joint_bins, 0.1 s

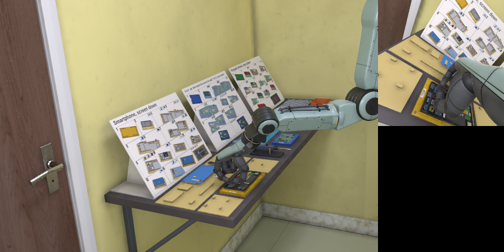R joints -43 2 92 -28 -69 51, 498 280 21, 1 0 -100, 100 -7 1, 5, tips 22 38 129, 24 72 131, 8 53 77, -13 51 69. Torso joints 770. Base. Camera -142 1501 649, 52 -80 -29, -85 -52 -9

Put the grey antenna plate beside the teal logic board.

128 129 127 128 128 128 0 128 128 128 128 128 128 128 128 128 128 128 128 128 128 128 128
